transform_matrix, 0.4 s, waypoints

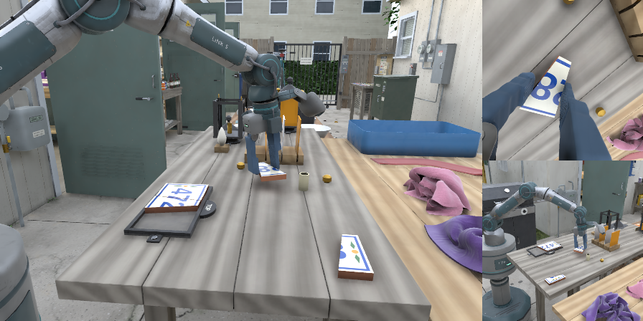R 628 406 53, 15 9 -98, 86 47 18, 48. Base. Camera 586 -411 310, -5 96 -29, 100 5 0
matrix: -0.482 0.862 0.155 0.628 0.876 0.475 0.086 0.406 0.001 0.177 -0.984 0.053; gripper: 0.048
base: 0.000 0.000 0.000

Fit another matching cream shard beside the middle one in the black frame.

matrix: -0.695 0.661 0.283 0.575 0.716 0.674 0.184 0.353 -0.069 0.331 -0.941 0.094; gripper: 0.038
